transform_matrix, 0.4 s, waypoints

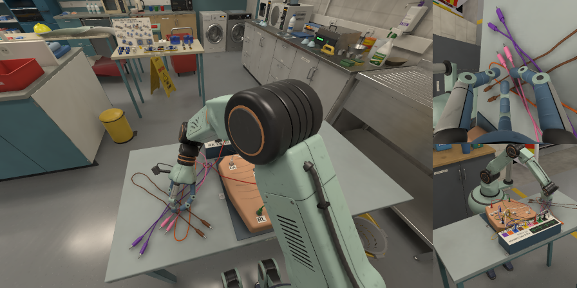R 310 272 46, -61 35 -71, 61 -35 -71, 20, tips 0 -18 146, 16 9 146, -16 9 146. Base. Head -13 46. Camera 56 192 587, 68 -16 -72, -22 -97 0
matrix: 0.497 0.613 -0.614 0.310 0.868 -0.349 0.354 0.272 0.003 -0.709 -0.706 0.046; gripper: 0.020; thumb: 0.000 -0.018 0.146; index: 0.016 0.009 0.146; middle: -0.016 0.009 0.146
base: 0.000 0.000 0.000
head: -0.225 0.799

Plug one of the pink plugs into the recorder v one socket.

matrix: 0.549 0.601 -0.581 0.299 0.836 -0.394 0.381 0.277 0.000 -0.695 -0.719 0.050; thumb: 0.000 -0.018 0.147
head: -0.223 0.799
